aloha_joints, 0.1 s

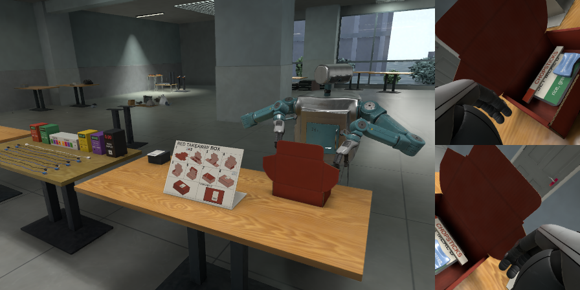R joints 78 42 -57 127 51 -94 56, 497 -137 984, 6 1 -100, 97 25 6, 31, tips 15 23 125, 21 69 126, 4 69 126. L joints 57 51 -46 131 48 -87 45, 470 187 911, -1 0 -100, -95 31 1, 68, tips 15 -4 125, 21 -87 126, 4 -86 125. Torso joints 239. Base. Camera 1921 440 1451, -78 -55 -29, -56 82 -3
[0.998, 0.890, -0.803, 2.294, 0.831, -1.513, 0.780, 0.71, 0.015, -0.004, 0.125, 0.021, -0.087, 0.126, 0.004, -0.086, 0.125, 1.369, 0.734, -0.990, 2.220, 0.885, -1.637, 0.978, 0.32, 0.015, 0.023, 0.125, 0.021, 0.069, 0.126, 0.004, 0.069, 0.126, 0.239, 0.000, 0.000, 0.000]

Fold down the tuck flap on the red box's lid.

[1.023, 0.763, -0.860, 2.187, 0.710, -1.578, 0.871, 0.62, 0.015, -0.011, 0.124, 0.021, -0.083, 0.126, 0.004, -0.082, 0.125, 1.470, 0.591, -0.995, 2.121, 0.857, -1.722, 1.030, 0.19, 0.015, 0.034, 0.122, 0.021, 0.061, 0.124, 0.004, 0.064, 0.124, 0.239, 0.000, 0.000, 0.000]
